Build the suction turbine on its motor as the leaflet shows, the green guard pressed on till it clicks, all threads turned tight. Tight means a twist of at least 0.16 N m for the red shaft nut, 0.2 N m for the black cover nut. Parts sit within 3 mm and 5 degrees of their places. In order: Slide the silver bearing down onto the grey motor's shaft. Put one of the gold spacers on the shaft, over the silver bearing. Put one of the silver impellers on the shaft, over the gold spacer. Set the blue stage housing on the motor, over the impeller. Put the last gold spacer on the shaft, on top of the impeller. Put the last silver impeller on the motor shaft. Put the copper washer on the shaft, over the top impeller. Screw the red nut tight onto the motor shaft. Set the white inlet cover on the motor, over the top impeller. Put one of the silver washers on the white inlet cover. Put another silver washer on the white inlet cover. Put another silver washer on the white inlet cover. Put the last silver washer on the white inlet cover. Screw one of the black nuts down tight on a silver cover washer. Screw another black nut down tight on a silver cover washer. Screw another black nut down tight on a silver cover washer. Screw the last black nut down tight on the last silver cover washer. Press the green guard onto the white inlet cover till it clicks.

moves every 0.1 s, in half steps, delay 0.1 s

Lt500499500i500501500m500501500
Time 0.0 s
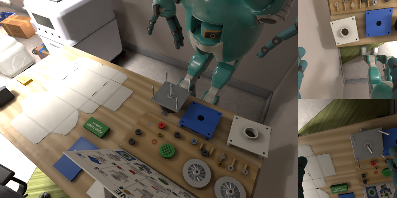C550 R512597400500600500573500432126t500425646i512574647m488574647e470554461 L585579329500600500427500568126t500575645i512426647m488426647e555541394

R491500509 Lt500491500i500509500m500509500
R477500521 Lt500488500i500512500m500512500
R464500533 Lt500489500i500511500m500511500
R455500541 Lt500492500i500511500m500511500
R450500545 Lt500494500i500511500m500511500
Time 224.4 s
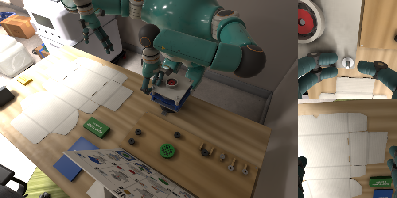C550 R438615421500600499583499444126t500425646i512574647m488574647e403591479 L498638371501600502445502416027t500523630i512478631m488479631e568591348

L503466495500494498500t500496498i500503499m500503499
L525464474500482500500t500498500i500501500m500501500
L550470451500470500500t500498499i500502499m500502499
L567484434500460500500t500501501i500500501m500499501
L573496427500454500500e585494504
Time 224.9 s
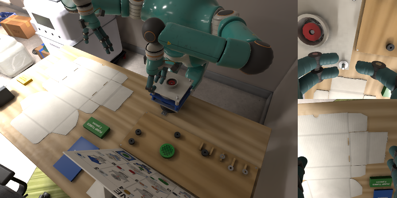C550 R438615421500600499583499444126t500425646i512574647m488574647e403591479 L504631365501600502457502410023t500520629i512480630m488481630e574588348

L574502425500450500500
L574502425500446500500
L574510425500442500500
L573518427500440500500
L569532430498440498500
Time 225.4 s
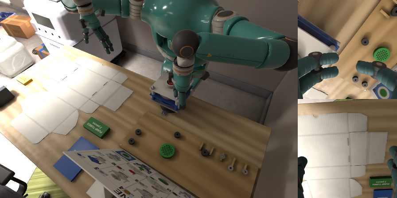C550 R438615421500600499583499444126t500425646i512574647m488574647e403591479 L524632345500600502505502400024t500521629i512480631m488480631e597588351

L565546432498442498500e549506515
L562554437500444500500e545506516
L562556437500444500500
L562558437500448500500
L560558439498452500500
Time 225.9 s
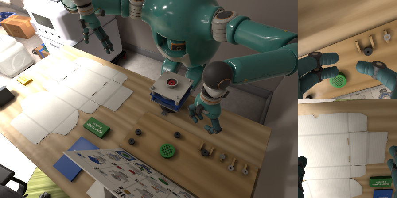C550 R438615421500600499583499444126t500425646i512574647m488574647e403591479 L542644326501600502558501418024t500521630i512480631m488480631e610591355

L558558441498458500500
L555554444500466500500
L544540455500478500500
L528526470498490500500
L514512486498496498500
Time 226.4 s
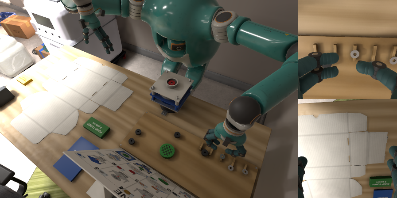C550 R438615421500600499583499444126t500425646i512574647m488574647e403591479 L557659311500600502583501444024t500521630i512480631m488480631e615594356

hold
hold
hold
L498514500
L498528500
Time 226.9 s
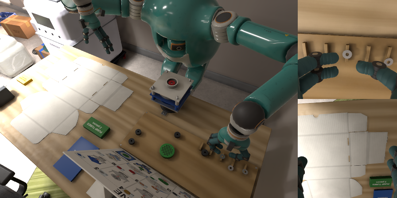C550 R438615421500600499583499444126t500425646i512574647m488574647e403591478 L559660309501600501584500445024t500521630i512480631m488480631e616595356

L500530500
L500526500
L500522500
L500516500t500496500i500505500m500505500
L500508500t500495500
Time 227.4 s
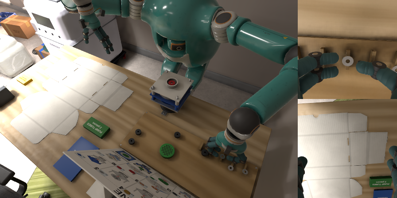C550 R438615421500600499583499444126t500425646i512574647m488574647e403591478 L559667309501600501584500445024t500521630i512480631m488480631e615597356

L500504500i500506500m500506500
Lt500497500i500506500m500506500
Lt500497500i500506500m500506500
Lt500497500i500506500m500506500
Lt500496500i500506500m500506500
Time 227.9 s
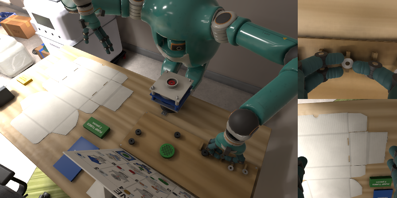C550 R438615421500600499583499444126t500425646i512574647m488574647e403591478 L559669309501600501584500445010t500515630i512488631m488488631e615598356

Lt500501500i500500499m500506500
Lt500499499i500501499m500501499
Lt500497498i500502498m500502498
Lt500497498
hold
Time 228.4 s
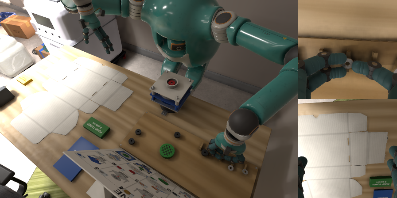C550 R438615421500600499583499444126t500425646i512574647m488574647e403591478 L559668309501600501584500445006t500515630i512491631m488491631e615598356

hold
L500492500t500498499
L498480502e500488502
L491464511e503484504
L481452523e501480504
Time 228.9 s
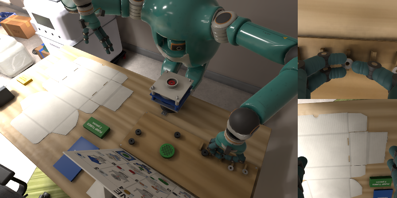C550 R438615421500600499583499444126t500425646i512574647m488574647e403591478 L559667309501600501584500445006t500515630i512491631m488491631e615596356

L464444543
L450438562
L443436571
L441438571
L443440569
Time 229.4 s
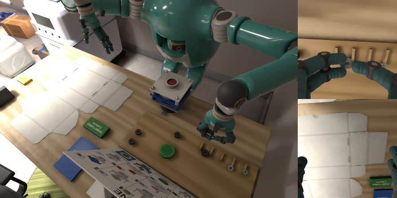C550 R438615421500600499583499444126t500425646i512574647m488574647e403591478 L548651322501600501584500445006t500515630i512491631m488491631e614592356

L443440569
L441442571
L440446573e456482486
L440458575e452482487
L442472573e448484487
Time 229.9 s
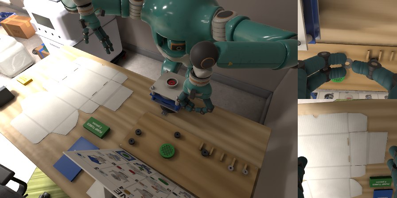C550 R438615421500600499583499444126t500425646i512574647m488574647e403591478 L532635342501600501584500445006t500515630i512491631m488491631e604588353

L452490557
L467502539
L485504520
hold
hold
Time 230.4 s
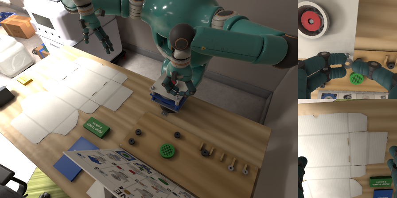C550 R438615421500600499583499444126t500425646i512574647m488574647e403591478 L521632356502600501584499445006t500515630i512491631m488491631e594586351

hold
L500504500
L500508500500500502500
L500514500
L500518500
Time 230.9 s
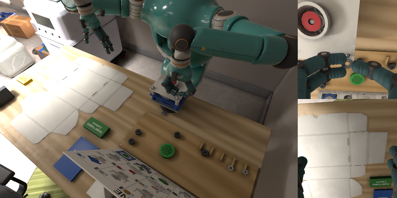C550 R438615421500600499583499444126t500425646i512574647m488574647e403591478 L521632356501600501584500445006t500515630i512491631m488491631e594586351

L500516500
L500510498
L500508500
L500508500
hold
